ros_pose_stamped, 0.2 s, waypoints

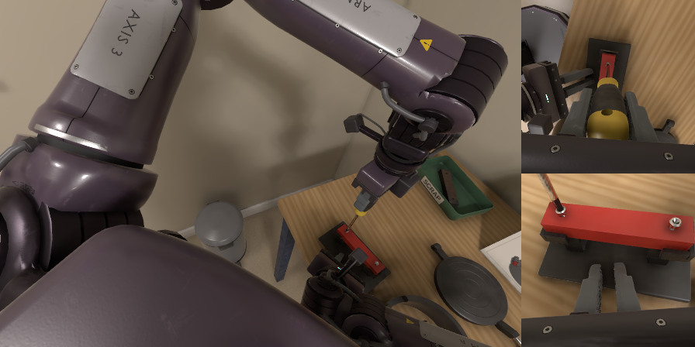R 384 -13 884, 72 -7 -69, -10 -100 0, 13. L 439 20 1082, 0 0 -100, 96 -29 0, 33. Base. Camera 112 44 1507, 48 35 -81, 60 -80 0
right_pose: {position: {x: 0.3843, y: -0.0127, z: 0.8844}, orientation: {x: 0.917, y: -0.045, z: 0.395, w: 0.017}}
right_gripper: {position: 0.0128}
left_pose: {position: {x: 0.4394, y: 0.0203, z: 1.0817}, orientation: {x: 0.803, y: 0.596, z: 0.001, w: 0.000}}
left_gripper: {position: 0.0325}
base: {forward: 0.0000, left: 0.0000, turn_left: 0.000}

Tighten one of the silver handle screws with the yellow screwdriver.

right_pose: {position: {x: 0.3842, y: -0.0145, z: 0.8770}, orientation: {x: 0.920, y: -0.043, z: 0.388, w: 0.019}}
left_pose: {position: {x: 0.4412, y: 0.0194, z: 1.0791}, orientation: {x: 0.920, y: 0.392, z: 0.001, w: 0.000}}
left_gripper: {position: 0.0002}
base: {forward: 0.0000, left: 0.0001, turn_left: 0.000}
